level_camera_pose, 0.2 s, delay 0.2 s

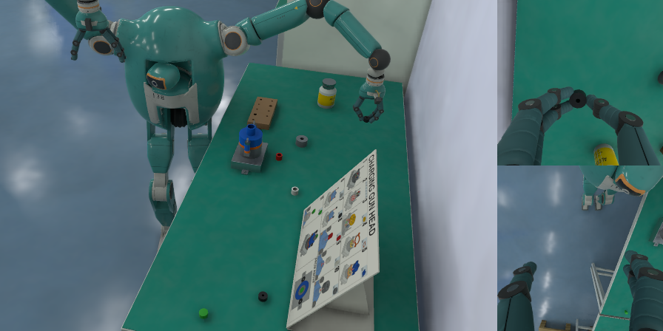R -446 672 1319, 0 100 0, 100 0 3, 126, tips 0 -75 146, 12 74 147, -12 74 147. L 467 951 1436, 0 100 0, -100 0 -1, 16, tips 0 16 145, 12 -17 147, -12 -17 146. Base. Camera 1067, 2 64 77, 100 -3 0
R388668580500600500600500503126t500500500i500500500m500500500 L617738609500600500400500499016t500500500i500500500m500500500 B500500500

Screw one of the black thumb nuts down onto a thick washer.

L592732604499600499401499514002t500490496i500508497m500506498
